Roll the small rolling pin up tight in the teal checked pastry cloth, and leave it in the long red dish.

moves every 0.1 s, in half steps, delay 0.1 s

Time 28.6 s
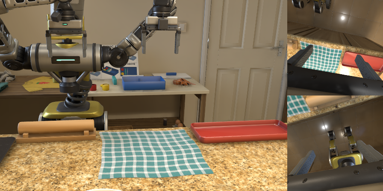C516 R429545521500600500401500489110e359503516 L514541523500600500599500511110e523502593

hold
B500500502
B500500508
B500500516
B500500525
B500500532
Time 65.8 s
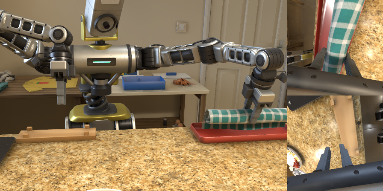C516 R434576476503594466491534594024e362511508 L587587481496594534511534407046e561539529

L500522491
L498534513
L498532530
L495526536
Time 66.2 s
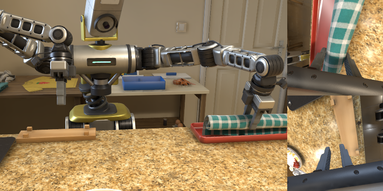C516 R434576476503594466491534594024e362511508 L587593483496594534511534407046e564541532

L494524535
L495524536
L496524534
L496522529
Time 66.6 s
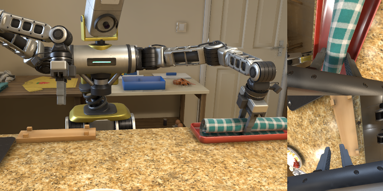C516 R434576476503594467491534594024e362511508 L586599490496594534511534407046e572543542

L497514519e511500523
L499506511e504496509
Le501498503
hold
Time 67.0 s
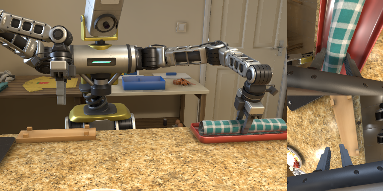C516 R434576476503594467491534594024e362511508 L585601493496594534511534407046e573542545

L500502500
hold
L500504500500500500516
hold
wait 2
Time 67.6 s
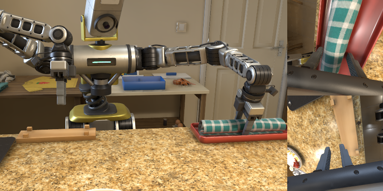C516 R434576476503594466491534594024e362511508 L585601493496594534511534407062e573543545

L500498500
L500486496
L501470489
L502448483
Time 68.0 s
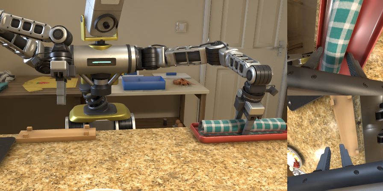C516 R434576476503594466491534594024e362511508 L585599492496594534511534407062e572542544

L503426481
L501410485
L499408493e478458482
L501426498e480458487
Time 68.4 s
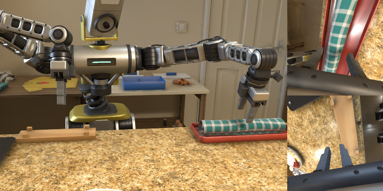C516 R434576476503594466491534594024e362511508 L586583489496594534511534407062e568535539

L502450501e484466492
L502476501e490482497
hold
hold
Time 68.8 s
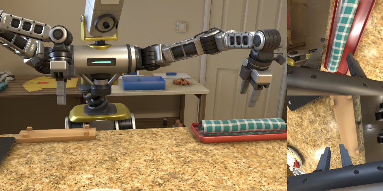C516 R434576476503594466491534594024e362511508 L586574489496594534511534407062e566531538

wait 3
L498502499
hold
L500502500
hold
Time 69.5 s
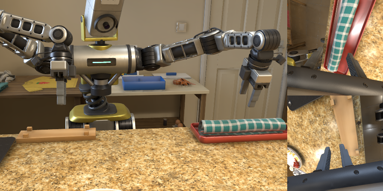C516 R434576476503594466491534594024e362511508 L586574489496594534511534407062e566531538

hold
hold
hold
hold
